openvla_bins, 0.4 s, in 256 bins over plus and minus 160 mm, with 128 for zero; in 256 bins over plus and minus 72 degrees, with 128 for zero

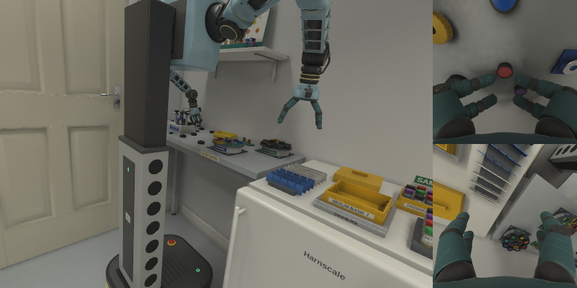R 297 -82 765, -7 91 41, -95 -18 24, 112, tips 19 -66 131, 19 66 131, -19 66 131, -19 -66 131. L -140 -134 1534, 13 93 35, -40 -27 88, 24, tips 19 20 109, 19 -21 109, -19 -19 109, -19 20 109. Base. Camera 1130, 11 -96 -25

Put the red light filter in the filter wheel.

128 128 128 128 128 128 255 128 128 128 128 128 128 128 128 128 128 128 128 128 135 128 128 128 128 56 128 128 128 128 128 128 128 128 128 128 128 128 128 128 128
